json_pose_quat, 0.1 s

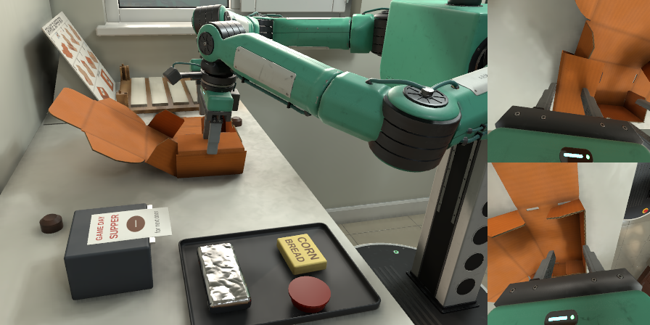R 630 -78 102, 1 29 -96, -100 2 0, 56. L 670 87 90, 10 -13 -99, -2 -99 13, 52. Base. Camera 797 871 421, -22 -87 -43, -97 24 2
{"right": {"position": [0.630, -0.078, 0.102], "rotation": [0.105, -0.691, 0.708, 0.101], "gripper": 0.056}, "left": {"position": [0.670, 0.087, 0.090], "rotation": [0.064, 0.997, -0.009, 0.052], "gripper": 0.052}, "base": [0.000, 0.000, 0.000]}

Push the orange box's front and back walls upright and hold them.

{"right": {"position": [0.602, -0.050, 0.090], "rotation": [0.221, -0.664, 0.686, 0.197]}, "left": {"position": [0.669, 0.087, 0.084], "rotation": [0.058, 0.997, -0.012, 0.048]}}
